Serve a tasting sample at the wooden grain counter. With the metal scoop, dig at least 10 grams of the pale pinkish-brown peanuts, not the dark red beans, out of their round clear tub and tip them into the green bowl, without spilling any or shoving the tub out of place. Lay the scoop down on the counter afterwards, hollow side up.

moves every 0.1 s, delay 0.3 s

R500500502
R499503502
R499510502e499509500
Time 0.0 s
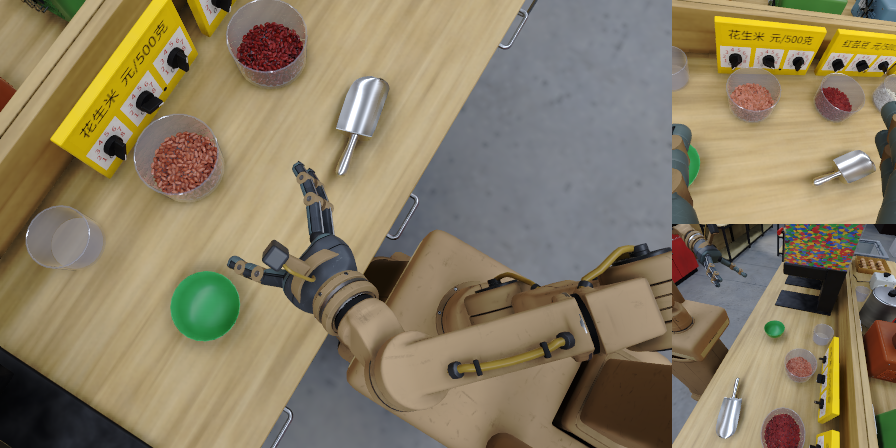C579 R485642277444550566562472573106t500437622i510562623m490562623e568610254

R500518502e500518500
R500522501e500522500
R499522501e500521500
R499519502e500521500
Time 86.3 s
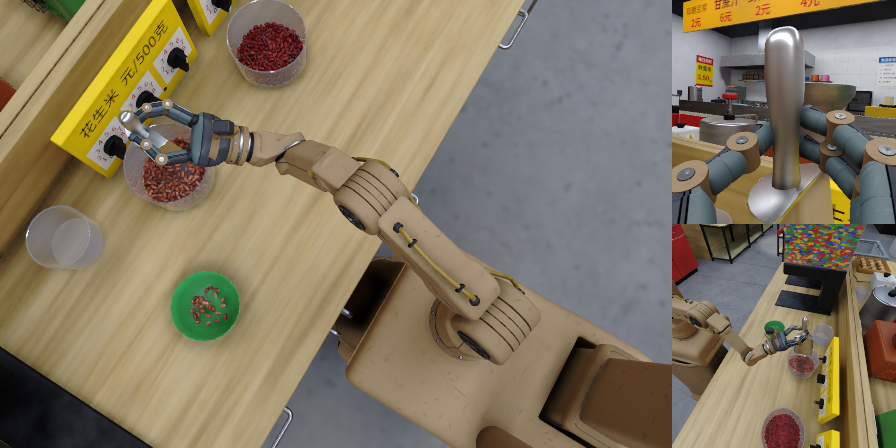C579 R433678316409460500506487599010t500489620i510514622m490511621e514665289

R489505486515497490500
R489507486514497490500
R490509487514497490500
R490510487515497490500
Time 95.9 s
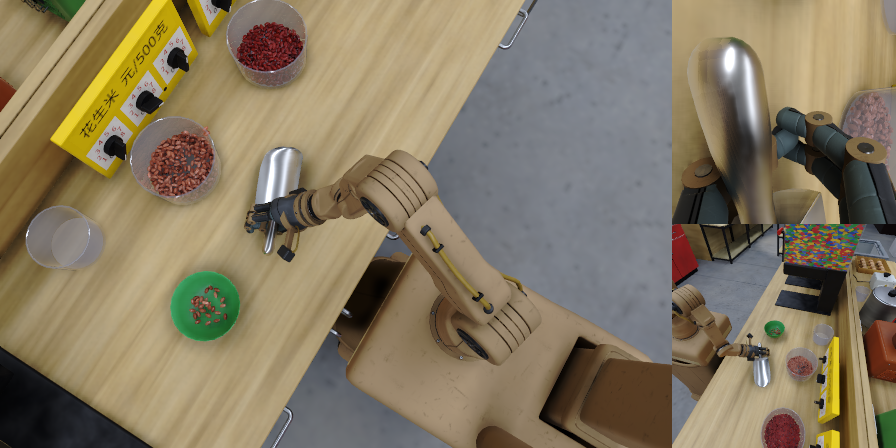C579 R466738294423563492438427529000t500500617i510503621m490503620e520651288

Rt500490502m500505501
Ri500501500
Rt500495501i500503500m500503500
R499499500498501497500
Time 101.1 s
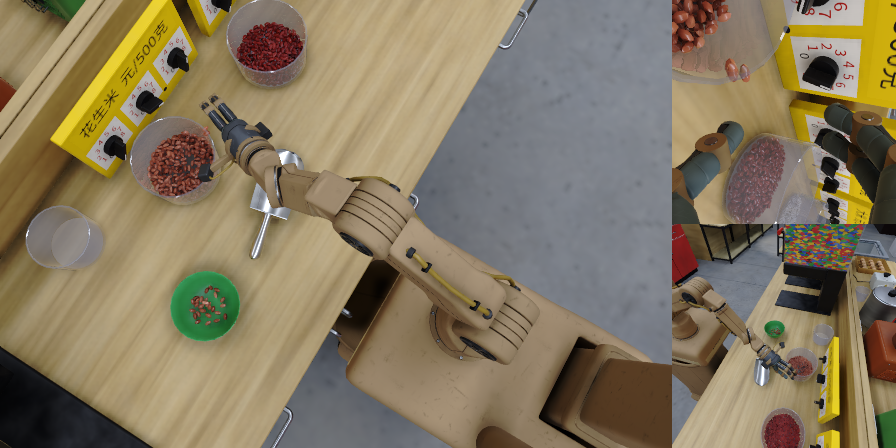C579 R451720338445550567468413538047t500469622i510530623m490530623e512653280

hold
hold
hold
R498503500500499501500
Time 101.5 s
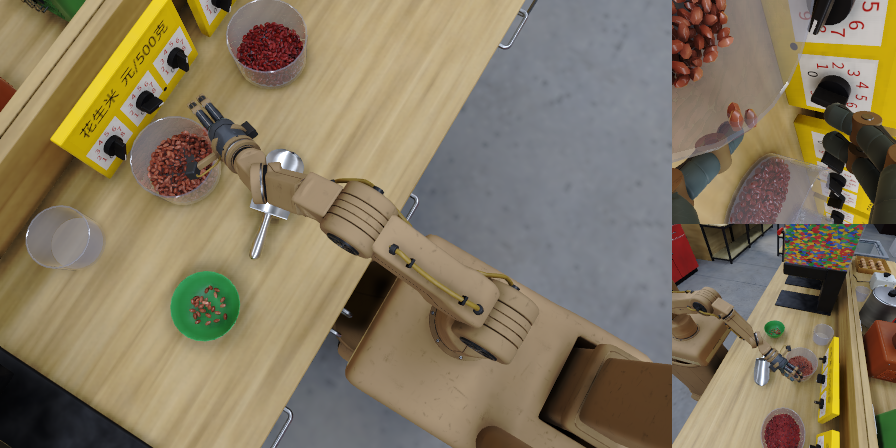C579 R446724340445550567468413539047t500469622i510530623m490530623e510659281

R495505499
R495504498499499500500
R496503497
R497501498
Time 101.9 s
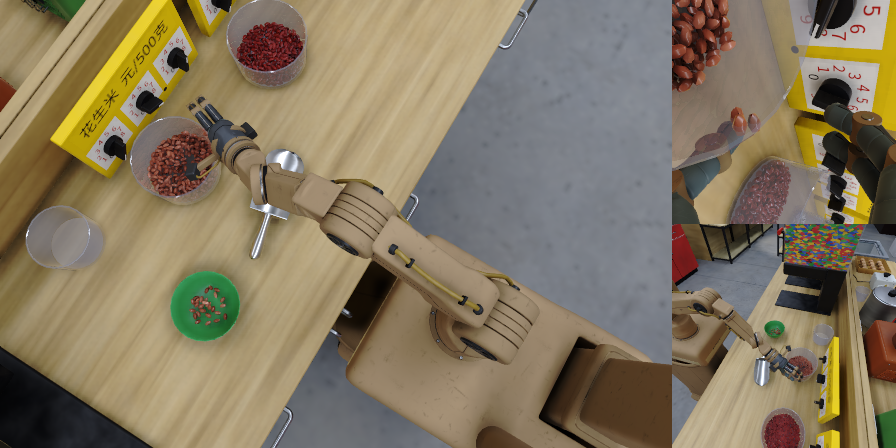C579 R445725340444549567469413538047t500469622i510530623m490530623e509660281

R498500498
R499500499
hold
R500500501
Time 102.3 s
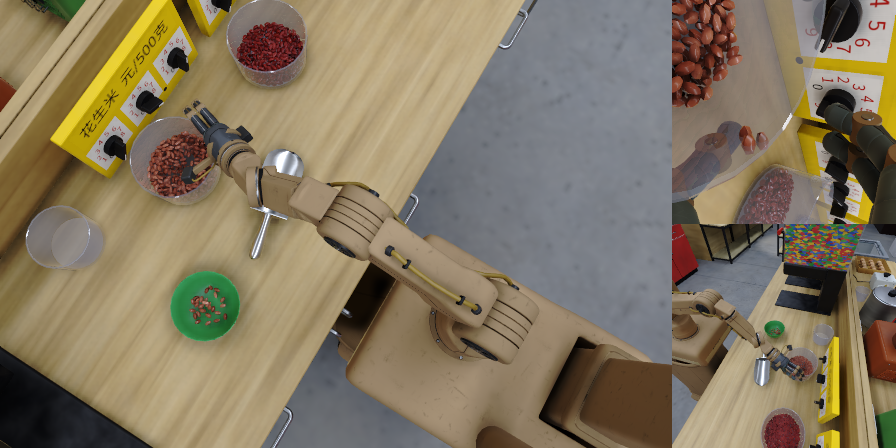C579 R443725338444550566468413539047t500469622i510530623m490530623e508661280

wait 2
R500498501
R500496501t500501499
R501495501
R501495501
R501494501
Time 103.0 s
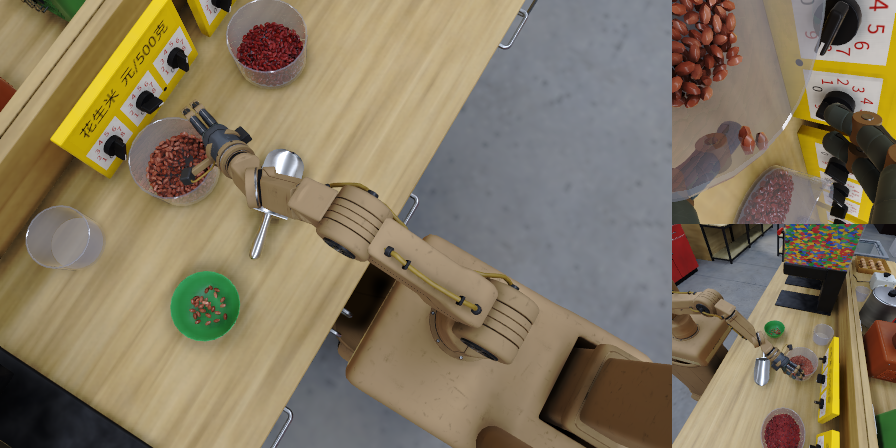C579 R443725338444550566468413539047t500469622i510530623m490530623e508661280

R500494501
R500495501
R501495501
hold
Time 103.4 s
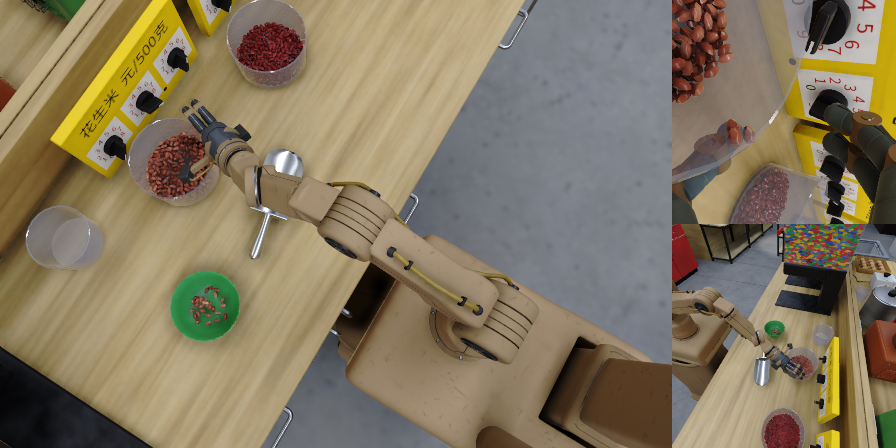C579 R443723338444550566468414539047t500469622i510530623m490530623e509659280

Rt500500501
hold
hold
Rt500501500
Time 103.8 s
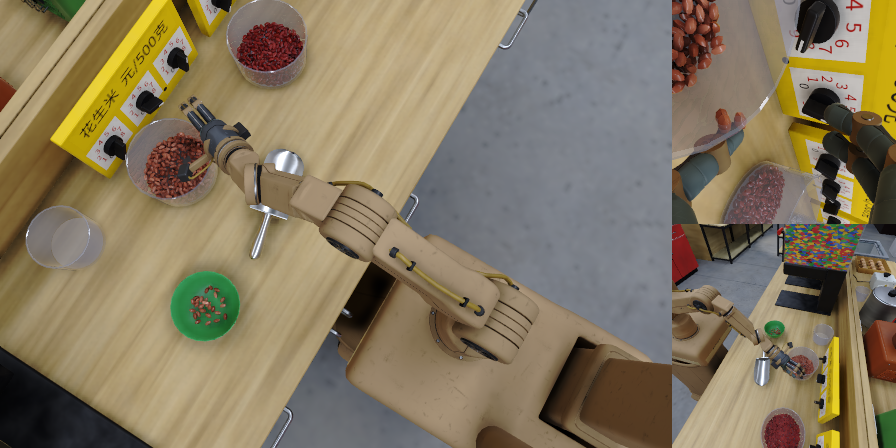C579 R443721338444550566468413539047t500469622i510530623m490530623e509658279

hold
hold
Rt500501500
hold
